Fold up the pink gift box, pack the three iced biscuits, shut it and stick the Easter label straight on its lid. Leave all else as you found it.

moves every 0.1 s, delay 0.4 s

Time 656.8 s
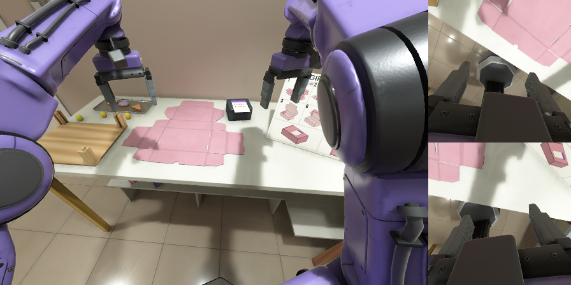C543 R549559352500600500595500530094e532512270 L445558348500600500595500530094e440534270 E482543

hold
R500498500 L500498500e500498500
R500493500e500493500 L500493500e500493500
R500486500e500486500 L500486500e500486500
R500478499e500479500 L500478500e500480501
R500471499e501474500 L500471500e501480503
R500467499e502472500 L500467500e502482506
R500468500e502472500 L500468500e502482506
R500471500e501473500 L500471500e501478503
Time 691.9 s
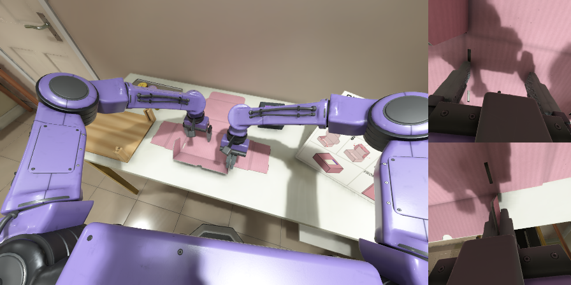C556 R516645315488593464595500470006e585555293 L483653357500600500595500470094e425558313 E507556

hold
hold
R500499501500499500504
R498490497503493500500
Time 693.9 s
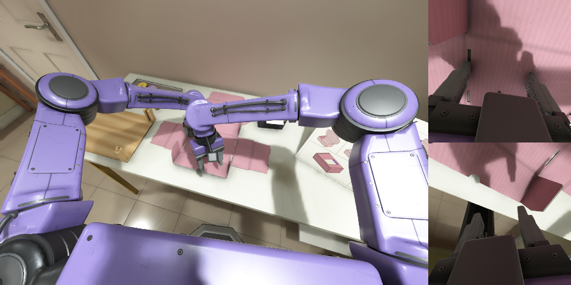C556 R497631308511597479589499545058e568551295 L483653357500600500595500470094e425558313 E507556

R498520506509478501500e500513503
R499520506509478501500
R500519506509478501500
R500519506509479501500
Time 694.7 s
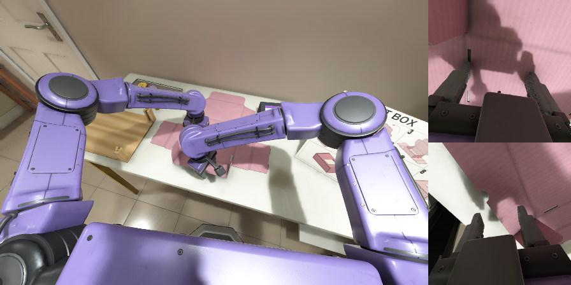C556 R495645312513599508555486583058e564558298 L483653357500600500595500470094e425558313 E507556

R500504503503493500500e504502500
Re501501500
hold
hold
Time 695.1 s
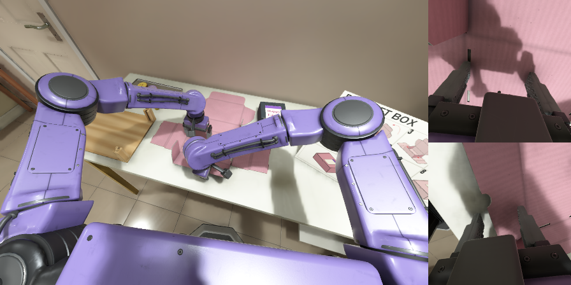C556 R495649313508597521533477592058e566562298 L483653357500600500595500470094e425558313 E507556

R503500507
R505499512500500500497
R505495513
R503490510499500500496
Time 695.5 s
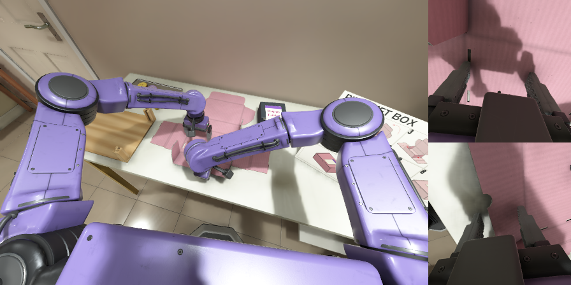C556 R495650313508597523530475592058e567562298 L483653357500600500595500470094e425558313 E507556

R501486507
R501484509498500501493
R502484511497500502500
R503485513496500504493e515500498
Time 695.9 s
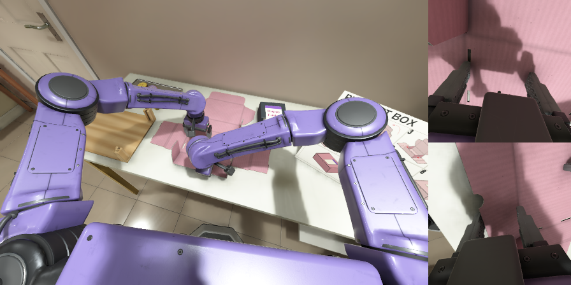C556 R496649316507597523529476592052e569562298 L483653357500600500595500470094e425558313 E507556

R504486516495500506500e518504498
R505488518494500507488e520509498
R505491520493500508500
R505496518492500508485
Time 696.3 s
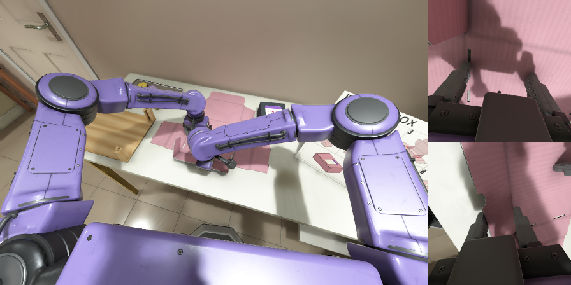C556 R497643318506598520529479593039e571560297 L483653357500600500595500470094e425558313 E507556

R504500514491500507500
R503503509491499506488
R501503505493499504500
R500504501
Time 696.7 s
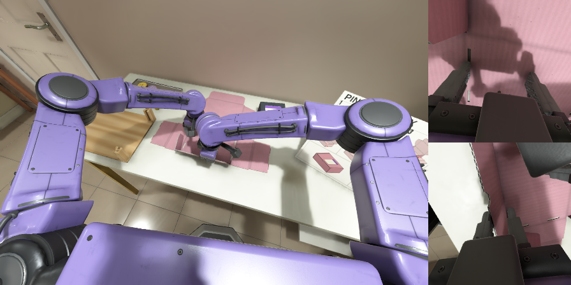C556 R498639323497599513530488595014e577562296 L483653357500600500595500470094e425558313 E507556

R499505500
R499506500
R499511500
R499515500
